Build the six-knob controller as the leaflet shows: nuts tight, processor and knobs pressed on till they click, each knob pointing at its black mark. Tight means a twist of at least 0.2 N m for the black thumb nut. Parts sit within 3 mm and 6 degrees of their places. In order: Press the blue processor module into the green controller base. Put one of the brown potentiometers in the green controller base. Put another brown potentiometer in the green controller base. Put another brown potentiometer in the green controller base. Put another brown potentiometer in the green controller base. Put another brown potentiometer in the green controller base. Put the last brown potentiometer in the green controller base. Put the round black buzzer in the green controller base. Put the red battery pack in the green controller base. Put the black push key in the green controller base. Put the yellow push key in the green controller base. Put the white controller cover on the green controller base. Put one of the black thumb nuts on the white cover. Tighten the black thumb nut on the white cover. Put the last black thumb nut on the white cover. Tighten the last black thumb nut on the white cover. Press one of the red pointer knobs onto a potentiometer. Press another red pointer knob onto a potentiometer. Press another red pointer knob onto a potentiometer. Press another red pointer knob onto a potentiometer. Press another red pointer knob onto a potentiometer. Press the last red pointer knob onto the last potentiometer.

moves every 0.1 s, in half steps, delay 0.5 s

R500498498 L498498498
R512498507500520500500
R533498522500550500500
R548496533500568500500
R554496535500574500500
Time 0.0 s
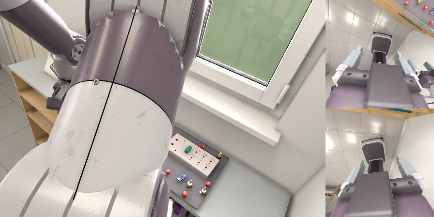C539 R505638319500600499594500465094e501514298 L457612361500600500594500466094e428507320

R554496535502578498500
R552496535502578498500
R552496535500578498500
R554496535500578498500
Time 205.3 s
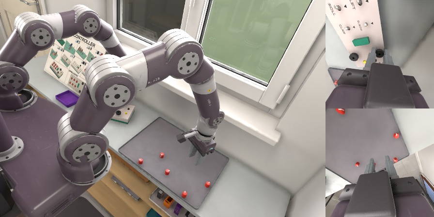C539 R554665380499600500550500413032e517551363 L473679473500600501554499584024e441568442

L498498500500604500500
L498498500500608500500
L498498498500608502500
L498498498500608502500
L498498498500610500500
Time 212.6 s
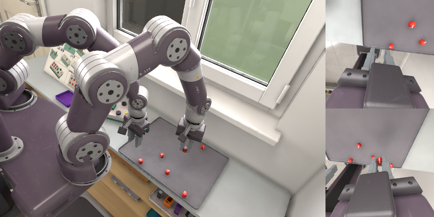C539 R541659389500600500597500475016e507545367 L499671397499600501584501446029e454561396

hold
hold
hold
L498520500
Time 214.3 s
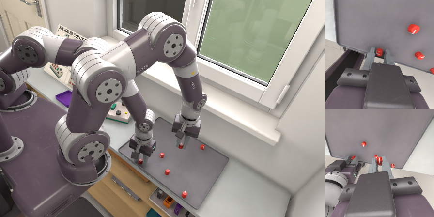C539 R540659390500600500598500478016e506545367 L503688392500600500590500457029e461575393

L481420509502510500500
L452410531502524500500
L427420554500534502500
L404444571500538504500
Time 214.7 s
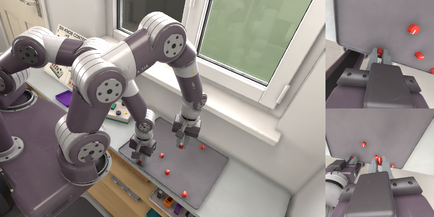C539 R540659390500600500598500478016e506545367 L503686392500600500590500457016e461574393

L393462578502540502500
L389468582502540502500
L389470580502538504500
L391472580502538504500
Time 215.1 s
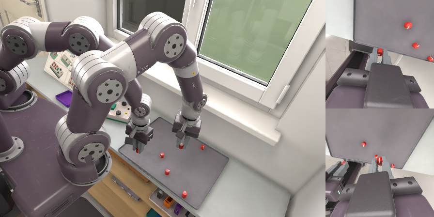C539 R540659390500600500598500478016e506545367 L495669398502600500583499444016e451557397

L402474571502536502500
L419480555502528502500
L446486537502518502500
L475494517502510502500
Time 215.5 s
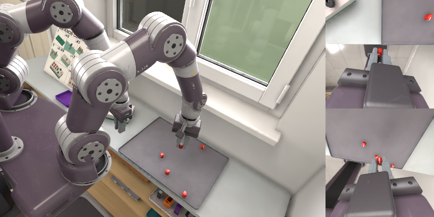C539 R540659390500600500598500478016e506545367 L472662415502600500563499422016e437545407

L492498504
hold
hold
B500503500
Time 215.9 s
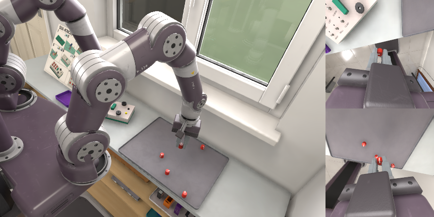C539 R540659390500600500598500478016e506545367 L455658427502600500546499411016e425539413

B500514500
B500528500
L492500506 B500541500
B500551500
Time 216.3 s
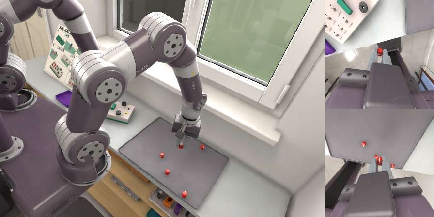C539 R540659390500600500598500478016e506545367 L454658428501600500544500410016e425539413

B500558500
B500561500
B500558500
B500552501
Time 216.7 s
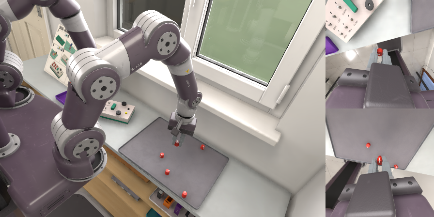C539 R532659397500600500598500478016e497545374 L446658434500600501544500410016e416539420

B500543501
B500531500
B500516500
hold
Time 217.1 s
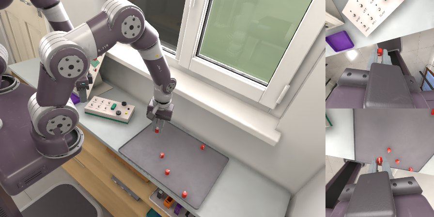C539 R511659412500600500598500478016e477545389 L425658450501600500544500410016e397539435

hold
hold
hold
hold
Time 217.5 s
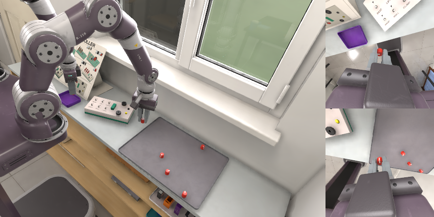C539 R499658421500600500598500478016e466545398 L414658458501600500544500410016e385539443

hold
hold
R496498502 L498498498500506500500
R477500517 L498498500500534500500
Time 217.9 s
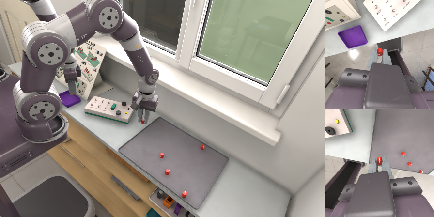C539 R500659421500600500598500478016e466545397 L415658458500600500544500410016e385539443

R452504535 L496500502500560500500
R429508556 L496500502500546500500
R414508569
R406510575 L498498498500502500500
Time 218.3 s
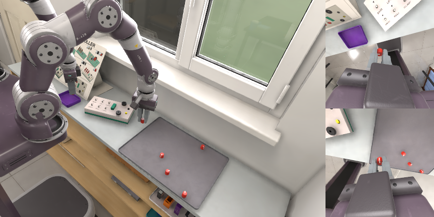C539 R500659421500600500598500478016e466545398 L415658458501600500543500410016e385539443

R404510575
R404510575
R402510575
R404512575
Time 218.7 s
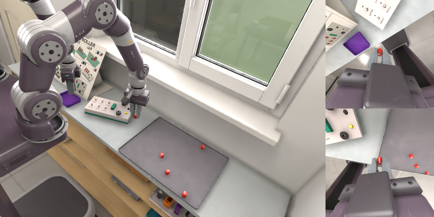C539 R487660432501600499598499478016e459545405 L414658458500600500515500401016e385539443

R412516569
R433524552
R458530532
R479530515
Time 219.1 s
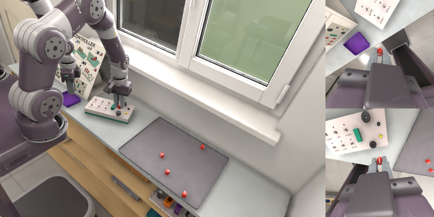C539 R467663448501600499598499478016e449547415 L414658458500600500515500401016e386539443

R494526504
R498518500
hold
hold
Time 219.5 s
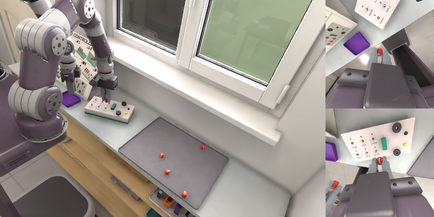C539 R452668460501600499598499478016e441552423 L414658458500600500515500401016e385539443

R500500498
R500500498
hold
hold
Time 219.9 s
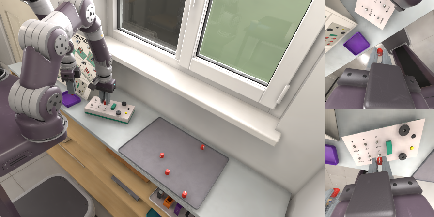C539 R452672461500600500598500478016e441555426 L414658458500600500515500401016e385539443

hold
hold
R500498498
hold
hold
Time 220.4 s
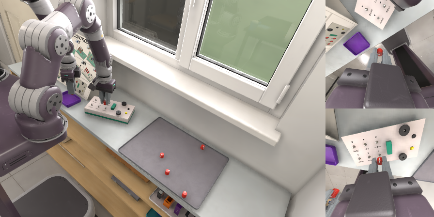C539 R452672461500600500598500478016e442555426 L414658458500600500515500401016e385539443

hold
R498510498
R496520498
R498520498
R500514500
R500510498
R498508498
R498506498
R498508498
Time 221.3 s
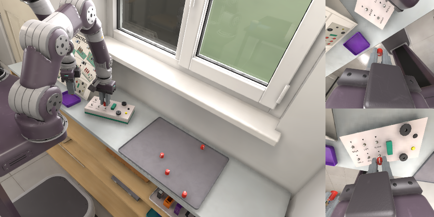C539 R451675460500600499598500478016e442557427 L414658458500600500515500401016e385539443

R498512498
R498514498
R500508498
R500506496
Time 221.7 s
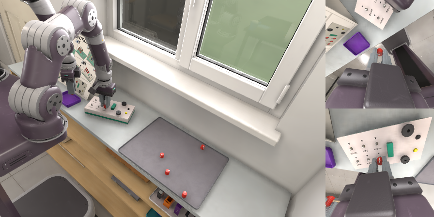C539 R452678460500600500598500478016e442559428 L414658458500600500515500401016e385539443

hold
hold
hold
R498506496500500500515
